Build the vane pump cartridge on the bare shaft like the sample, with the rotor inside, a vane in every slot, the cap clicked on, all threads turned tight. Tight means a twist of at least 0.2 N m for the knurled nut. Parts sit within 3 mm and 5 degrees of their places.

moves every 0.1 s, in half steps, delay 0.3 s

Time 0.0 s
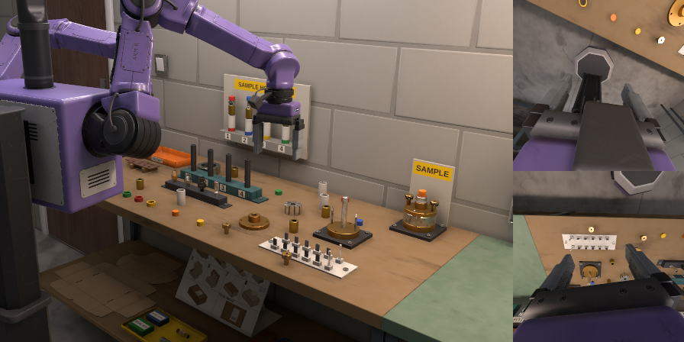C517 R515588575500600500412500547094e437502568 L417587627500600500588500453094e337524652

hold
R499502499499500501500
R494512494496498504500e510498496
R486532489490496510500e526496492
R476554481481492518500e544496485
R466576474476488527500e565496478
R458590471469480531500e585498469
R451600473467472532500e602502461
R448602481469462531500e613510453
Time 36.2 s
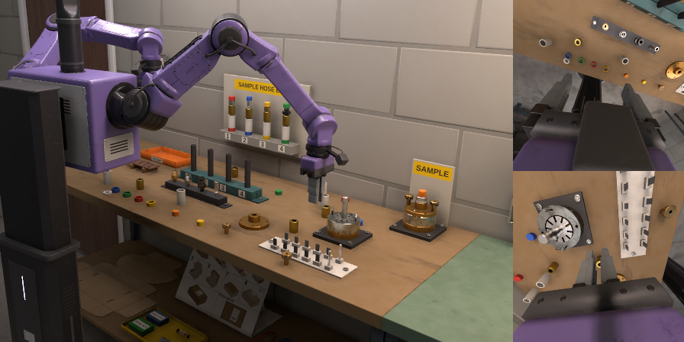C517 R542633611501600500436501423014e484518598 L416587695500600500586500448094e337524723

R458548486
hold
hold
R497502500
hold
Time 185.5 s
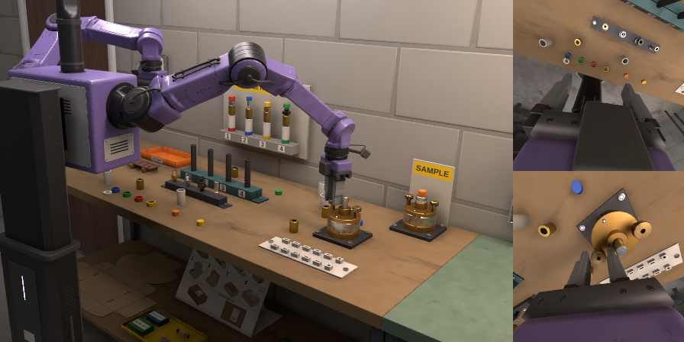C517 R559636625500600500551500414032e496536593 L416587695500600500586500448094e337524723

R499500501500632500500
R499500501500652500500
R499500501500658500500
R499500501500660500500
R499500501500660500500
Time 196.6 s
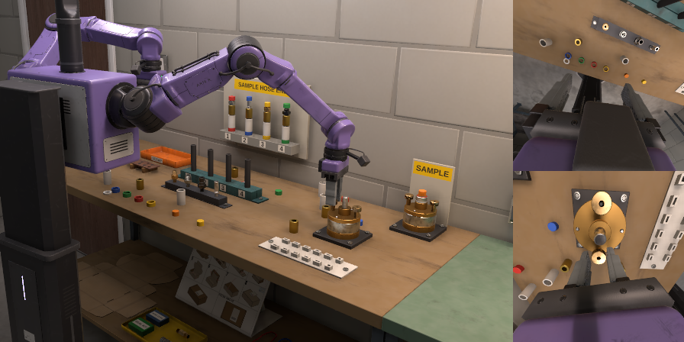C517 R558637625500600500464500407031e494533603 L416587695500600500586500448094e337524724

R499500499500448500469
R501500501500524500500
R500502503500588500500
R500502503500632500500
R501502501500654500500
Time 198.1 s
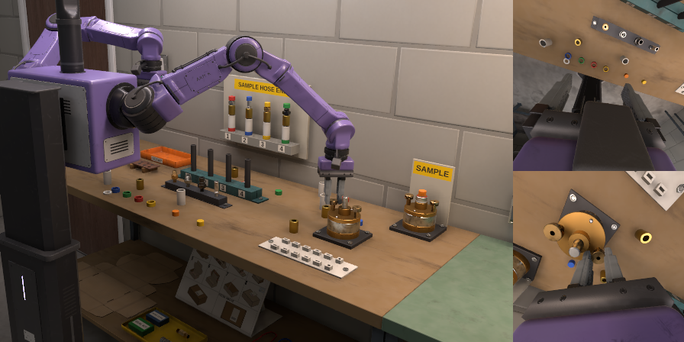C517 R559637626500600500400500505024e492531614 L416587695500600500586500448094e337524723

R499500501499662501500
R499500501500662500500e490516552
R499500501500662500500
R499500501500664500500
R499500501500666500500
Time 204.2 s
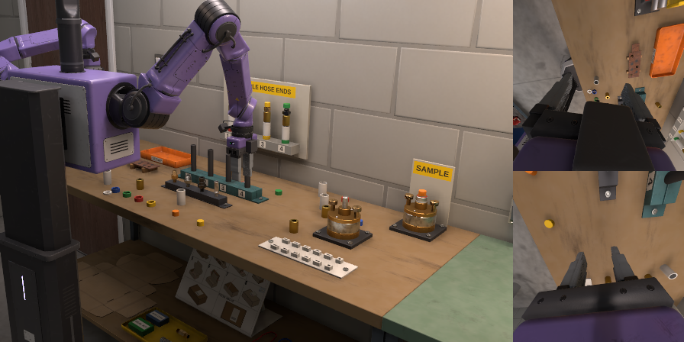C517 R489629653501600500554500584046e477511599 L343585756500600500587500550094e273550714

R361516567501446501500e472504603
R357516560501448501500
R354516548500448503500
R350516539500448503500e446508596
R348518534500446503500e441512592
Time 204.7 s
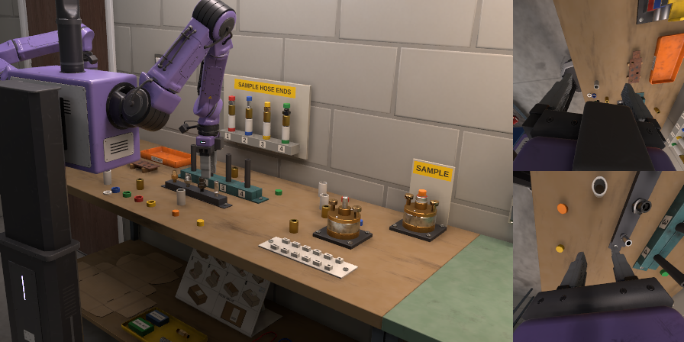C517 R465631665501600500524500597046e473510617 L340587759499600500586501552094e272552714

R350518536500446503500e437518593
R351520543500446503500e434526593
R353520547500446503500e433534591
R353522553500446503500e432542587
R353522553500446503500e432548584
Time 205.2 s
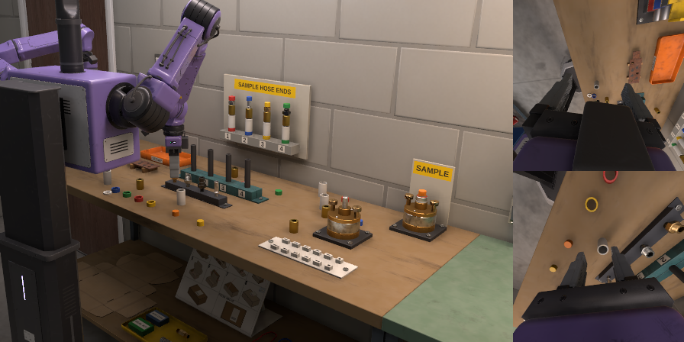C517 R434635675501600500484501599046e461511636 L340587759499600500586501552094e273552714

R354524554501446504500e430556580
R354524554501446504500e427562574
R355526556501446501500e425568569
R357530554501448501500e432584567
R365540551501460501500e449602568
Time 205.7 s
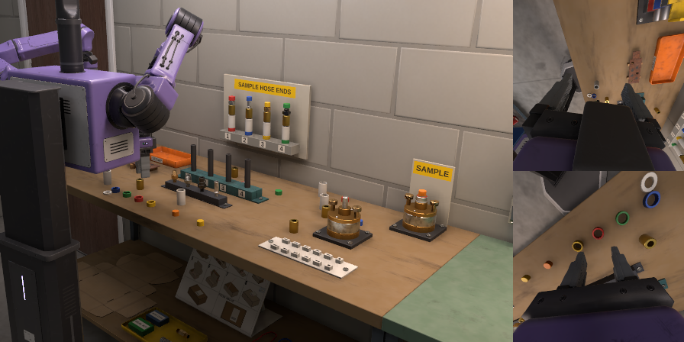C517 R405639685501600499450501586046e448519654 L340587759499600500586501552094e273552714

R384550544501472501500e464618563
R419562532e481614552
R456566518e494596537
R483552508501498501500e501564521
hold
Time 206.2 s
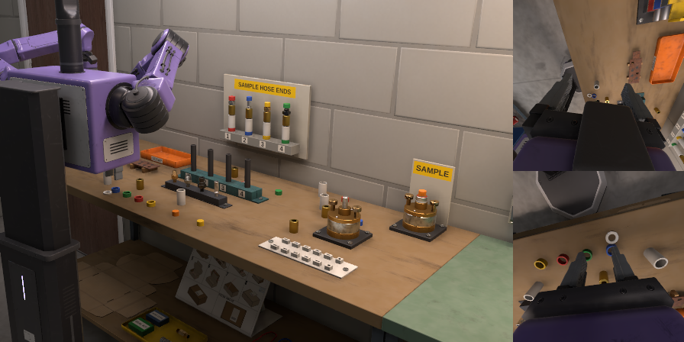C517 R379646695501600499425501566046e436536667 L340587759499600500586501552094e272552714

hold
hold
hold
hold
R501512501e507518504
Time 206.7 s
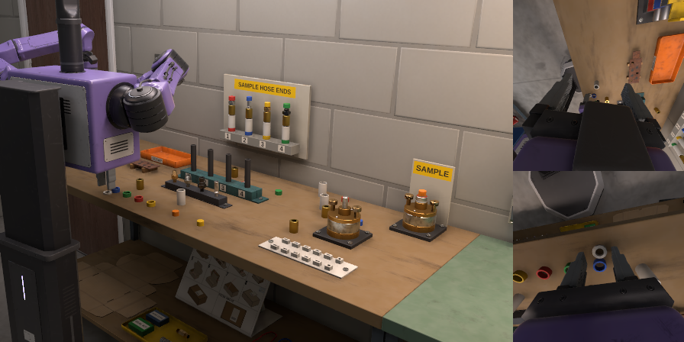C517 R373654697500600500423500564046e435549672 L340587759499600500586501552094e272552714

R501524504e513536507
R503534506e514546509
R503534506e513546507
R503526503
hold
hold
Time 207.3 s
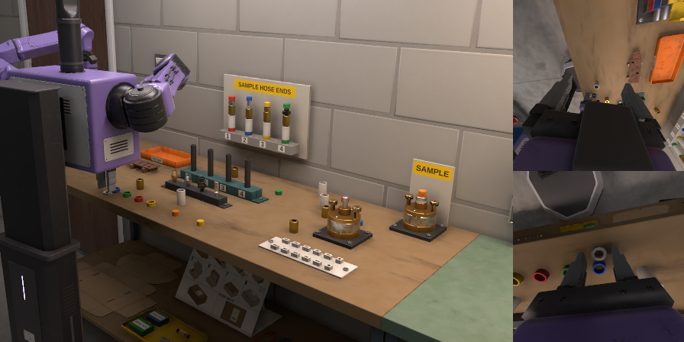C517 R373657698500600500423500564046e436553673 L340587759499600500586501552094e272552714

hold
R500500500
hold
R500500500500500500460
R500500500500500500460
R500500500500500500462
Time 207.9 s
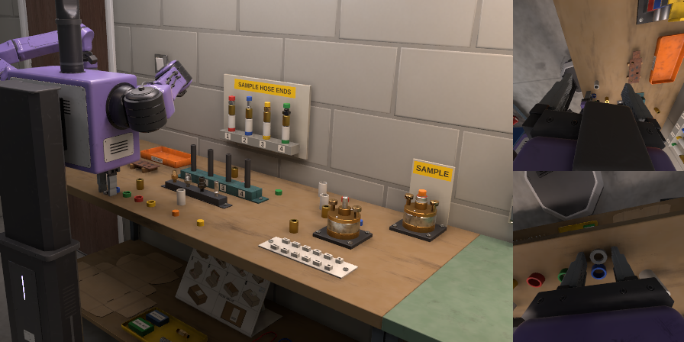C517 R374661698500600500423500564046e437557674 L340587759499600500586501552094e272552714

hold
R500496500
R500474500e518502499
R501446499e531490495
R510414496500498500500e543470489
R527396490500494500500e554448481
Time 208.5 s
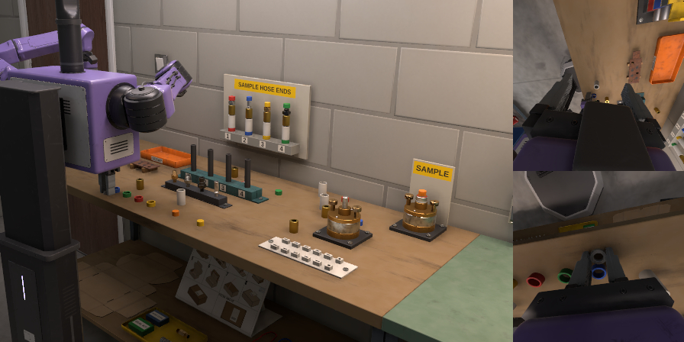C517 R374660698500600500423500564029e437557674 L340587759499600500586501552094e272552714

R561406476500486500500e574436469
R594430461500478500500e595434457
R622452450499472499500e612446446
R633466444499468499500e621458434
R639472442499466499500e626472423
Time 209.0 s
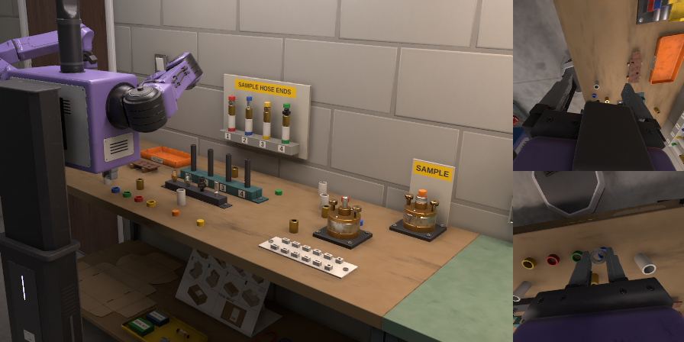C517 R379644696500600501421500561029e446550671 L340587759500600500586501552094e272552714

R639476442499466499500e626480412
R640478440499466499500e624488398
R642480442499466499500e620496385
R640482443497466500500e613502372
R642482447497466500500e604510361
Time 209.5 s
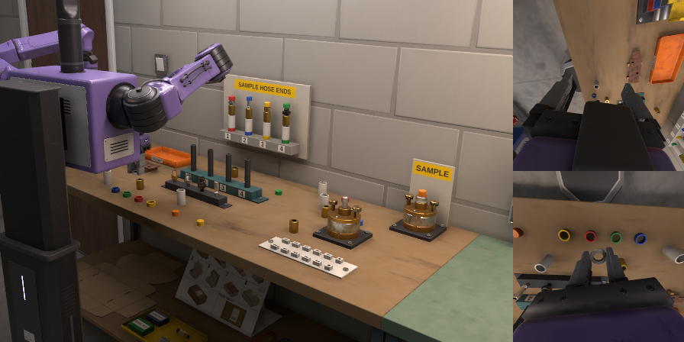C517 R404637686500600501409499542029e469542658 L340587759500600500586501552094e272552714

R643482454499466499500e590518352
R646482460499466499500e576524346
R647484464499466499500e562534343
R647484464499466499500e548542343
R645486456499466499500e534550340
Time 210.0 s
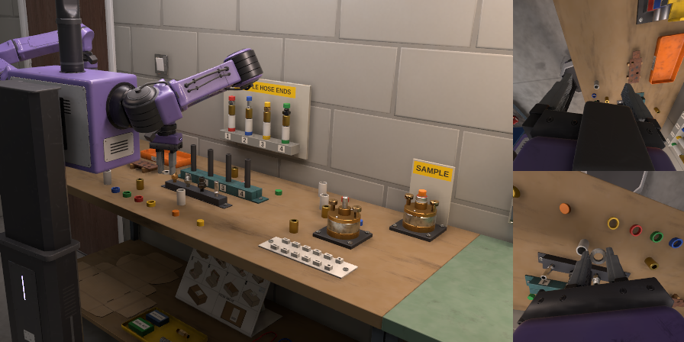C517 R429634677499600501403499523029e492543633 L340587759500600500586501552094e272552714

R643486446499468499500e518556339
R638486434499468499500e504566333
R632486426499468499500e488580337
R629486420499466499500
R628486419499466499500
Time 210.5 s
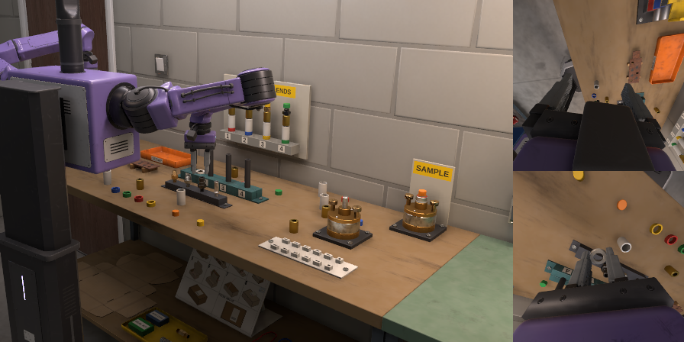C517 R460630668499600501400499499029e501551601 L340587759500600500586501552094e272552714

R632486423499466499500
R633486430499466499500
R639486436497466497500
R640486440497466497500
R642486442499466499500
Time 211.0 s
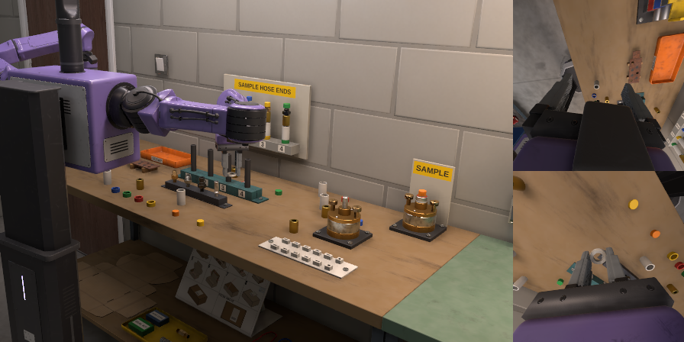C517 R486627653499600501403500476029e496567571 L340587758500600500586501552094e272552714

R642486442499466499500
R642486439499466499500
R643486440499466499500
R640486440499466499500
R642484442499466499500
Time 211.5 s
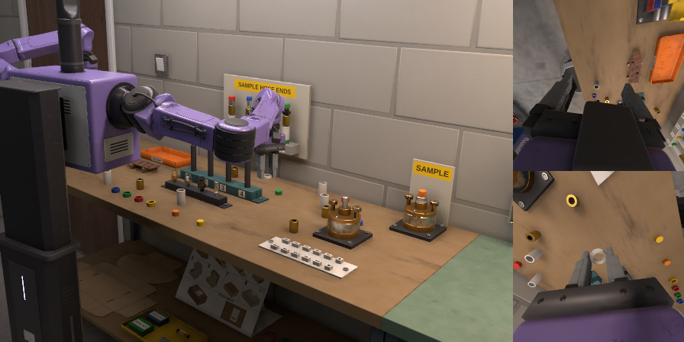C517 R513624642500600501411500455029e490576561 L340587759500600500586501552094e272552714

R642484442499466499500
R642484442499466499500
R642484442499466499500
R639484442500468497500
R622496450500478497500
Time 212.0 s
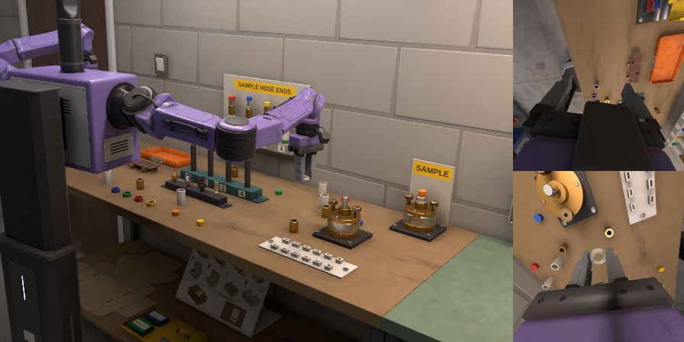C517 R540621630499600500423500436029e491575562 L340587759500600500586501552094e272552714

R596514461500486497500
R562540475
R534562486 L500500500
R514564492
R504554496
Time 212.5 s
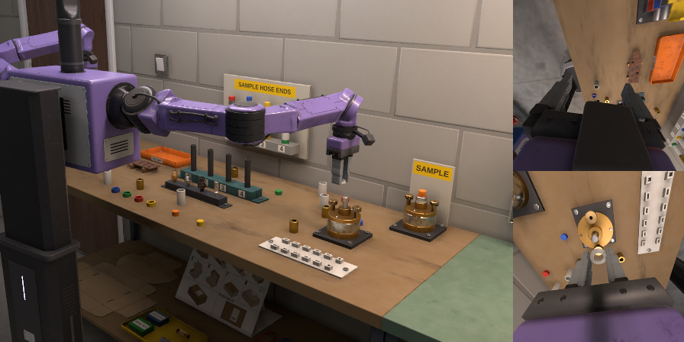C517 R563620621499600500435500424029e496567570 L340587759499600500586501552094e272552714

R501532499
hold
hold
hold
hold
